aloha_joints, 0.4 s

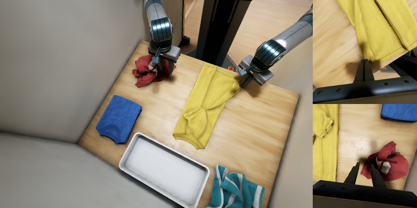R joints 1 15 -21 120 16 -114 37, 393 -195 97, 0 1 -100, -15 -99 -1, 41. L joints -5 21 -31 114 14 -98 0, 342 185 16, 0 1 -100, -59 -81 -1, 3. Torso joints 931. Camera 789 -23 812, -27 -21 -94, -31 94 -12
[-0.090, 0.360, -0.540, 1.991, 0.251, -1.718, -0.001, 0.02, 0.009, 0.268, -0.372, 2.089, 0.281, -1.981, 0.650, 0.32, 0.931]

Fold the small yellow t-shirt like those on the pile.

[-0.118, 0.299, -0.542, 2.059, 0.115, -1.832, 0.157, 0.00, 0.009, 0.268, -0.372, 2.090, 0.281, -1.981, 0.650, 0.32, 0.931]
